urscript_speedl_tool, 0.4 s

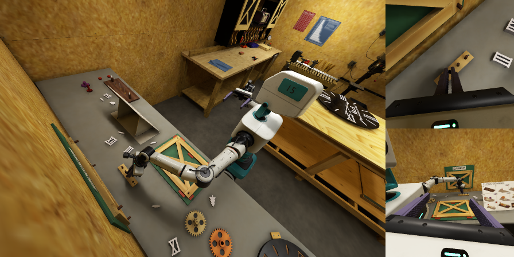R 409 543 775, -65 16 -75, -72 21 67, 128. L -211 872 334, -44 89 -9, -20 -1 98, 9. Base. Camera 930, 16 74 66, 98 -21 0

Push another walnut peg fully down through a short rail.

speedl(in_tool([0.000, 0.000, 0.000, 0.00, 0.00, 0.00]), a=5) # right
rq_move(0) # right
speedl(in_tool([-0.062, 0.105, -0.121, -0.10, 0.01, 0.18]), a=5) # left
rq_move(254) # left
set_base([0.000, 0.000, 0.000])
